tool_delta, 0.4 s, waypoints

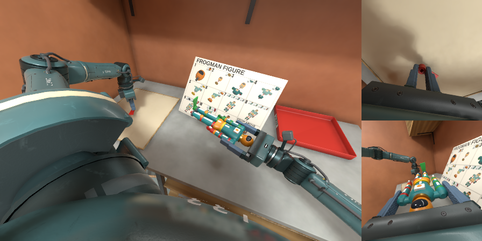R 180 369 324, -75 -6 65, 66 -1 75, 102. L -265 478 606, 0 100 0, 46 0 -89, 19. Base. Head 47 44. Camera 526, 0 69 72, 100 0 0

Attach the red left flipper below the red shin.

R501500500500501500490 L470534493500500572482 B500500500
